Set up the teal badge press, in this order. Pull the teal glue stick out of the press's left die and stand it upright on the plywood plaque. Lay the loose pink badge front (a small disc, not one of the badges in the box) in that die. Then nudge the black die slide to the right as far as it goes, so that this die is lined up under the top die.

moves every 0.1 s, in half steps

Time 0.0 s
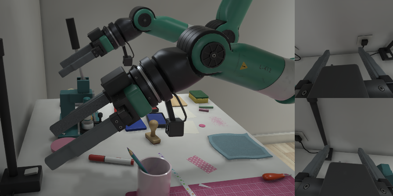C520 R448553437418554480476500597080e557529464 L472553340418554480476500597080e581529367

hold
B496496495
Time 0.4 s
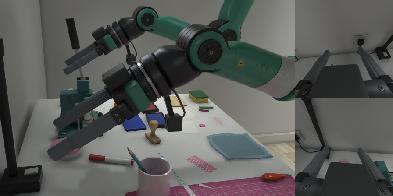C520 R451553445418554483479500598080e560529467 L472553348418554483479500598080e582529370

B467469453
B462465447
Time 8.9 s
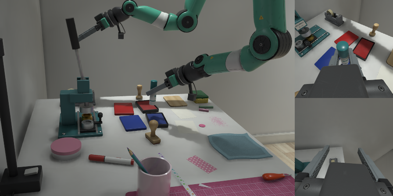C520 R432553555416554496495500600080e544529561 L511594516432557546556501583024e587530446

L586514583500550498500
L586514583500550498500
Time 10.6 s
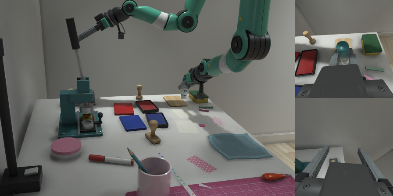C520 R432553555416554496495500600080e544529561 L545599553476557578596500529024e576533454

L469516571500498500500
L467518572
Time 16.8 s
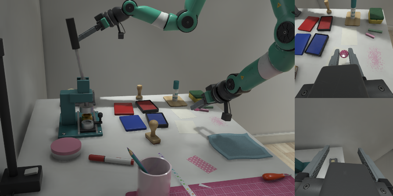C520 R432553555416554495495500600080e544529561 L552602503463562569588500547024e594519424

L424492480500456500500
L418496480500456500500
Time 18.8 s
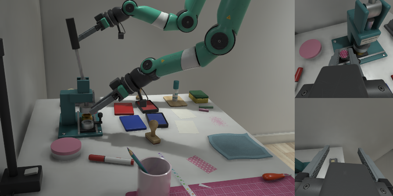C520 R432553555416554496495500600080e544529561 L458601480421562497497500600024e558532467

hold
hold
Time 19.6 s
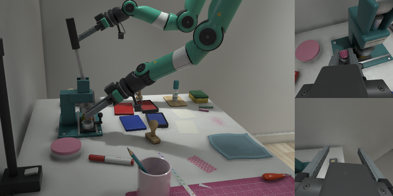C520 R432553555416554496495500600080e544529561 L454606480421561497496500600024e549529470

L496528503
L500518502
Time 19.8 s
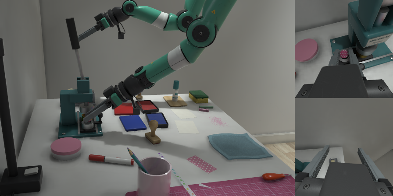C520 R432553555416554496495500600080e544529561 L454608480421561497496500600024e544527471

L502508502500500498510
L500502500500500500507
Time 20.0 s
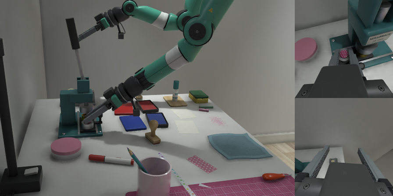C520 R432553555416554496495500600080e544529561 L454609480421562497496500600024e543526471

L500500500
hold
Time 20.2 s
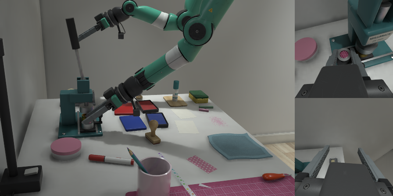C520 R432553555416554496495500600080e544529561 L454609480421562497496500600032e543526472

hold
hold
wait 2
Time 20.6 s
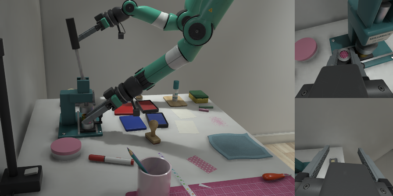C520 R432553555416554496495500600080e544529561 L454609480421562497496500600031e543526472

L511492495500500500479
L523484495
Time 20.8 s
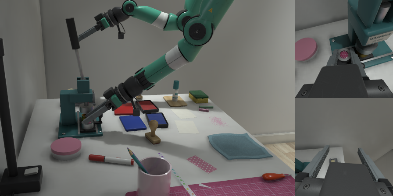C520 R432553555416554496495500600080e544529561 L454609480421562497496500600031e544527471

L537482497500500498469
L547492508500502496500
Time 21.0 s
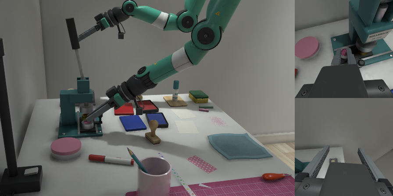C520 R432553555416554495495500600080e544529561 L457607480421562496496500600008e551530469

L552504517501502494500
L540510531
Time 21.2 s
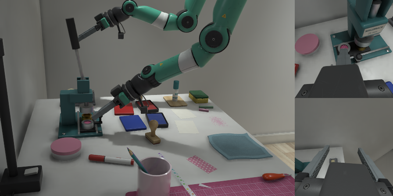C520 R432553555416554495495500600080e543529561 L462608481423563497496500600000e556531468

L521510541500500496500
L500506550
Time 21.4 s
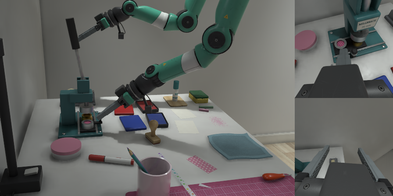C520 R432553555416554496495500600080e544529561 L464608484423564497497500600000e557531469

L492502551
L487502555
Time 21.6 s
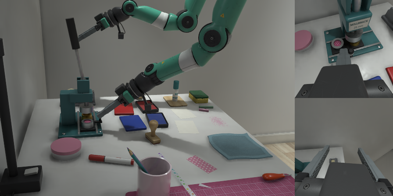C520 R432553555416554496495500600080e544529561 L464609488424564497496500600000e555530471

L487500555
L488500551
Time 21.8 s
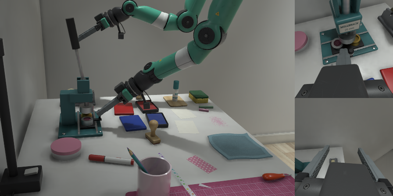C520 R432553555416554496495500600080e544529561 L463609493424565497496500600000e551529474

L490500547
L491500537
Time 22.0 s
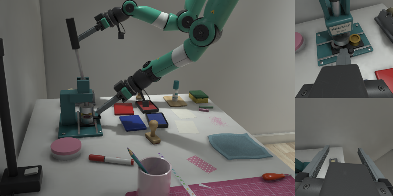C520 R432553555416554496495500600080e544529561 L462609497424565497496500600000e548528477

L494500530
hold
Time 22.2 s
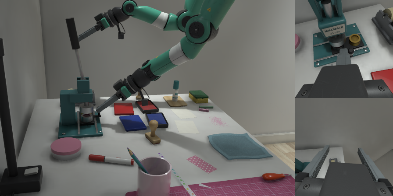C520 R432553555416554496495500600080e544529561 L461609500424564497496500600000e546526480

hold
hold
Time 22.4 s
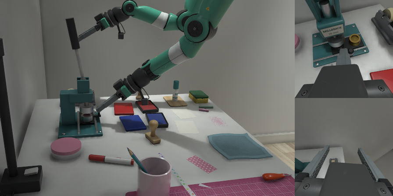C520 R432553555416554496495500600080e544529561 L461609500424564496496501600000e545526480

L501498506502500500510
L516490502502500500507
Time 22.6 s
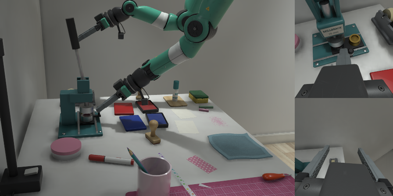C520 R432553555416554495495500600080e544529561 L461609500424564496495501600002e545526480

L536476504502502500525
L564456506502508502500
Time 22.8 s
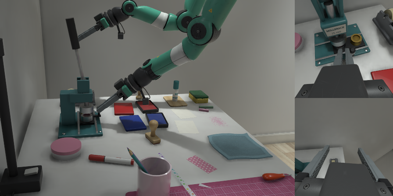C520 R431553555416554495495500600080e543529561 L463607500424564496495500600004e550528478

L583442494501512506540
L591432483501516510540
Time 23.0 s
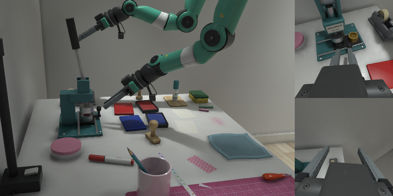C520 R432553556416554495495500600080e544529561 L470603500423564498498500600027e561532472

L589428485501520512540
L572436487501518512539
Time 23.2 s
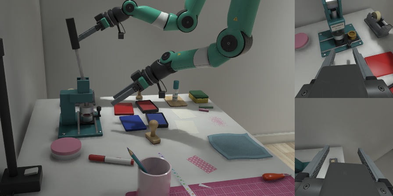C520 R432553556416554495495500600080e543529561 L478596499421561503504500600056e571533464

L554450489501514510500
L531470494
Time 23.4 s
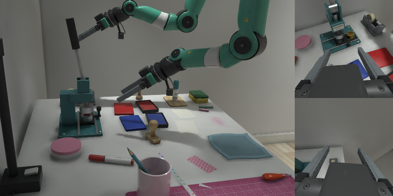C520 R432553555416554495495500600080e543529561 L483591498419559507508500600080e578533459

hold
hold
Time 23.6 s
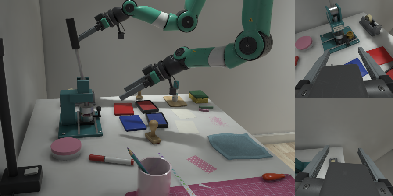C520 R432553555416554495495500600080e544529561 L485590497419558508510500600080e580533457

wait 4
L500500498
hold
